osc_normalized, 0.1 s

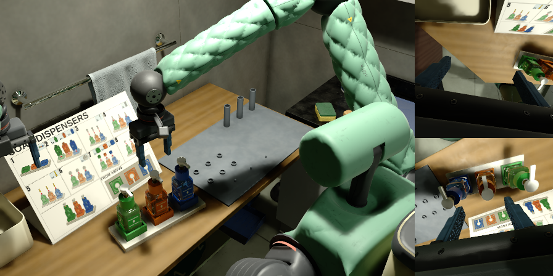R 532 218 1061, 1 0 -100, -3 100 0, 70. L 598 557 1137, 0 0 -100, 0 -100 0, 110. Camera -268 643 1776, 64 -48 -59, -60 -80 -1

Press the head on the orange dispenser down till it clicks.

[0.024, -0.084, 0.071, 0.000, 0.000, 0.000, -0.27, 0.000, 0.001, 0.000, 0.000, 0.000, 0.000, -1.00]
